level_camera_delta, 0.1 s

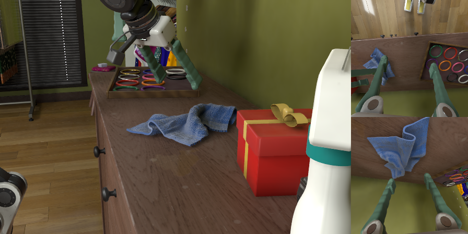R 4 191 858, 40 78 48, -78 1 62, 87. L -135 112 1016, 0 100 0, -3 0 100, 124. Camera 310, 0 31 95, 100 0 0

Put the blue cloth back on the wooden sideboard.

R491477488500500501500 L500500500
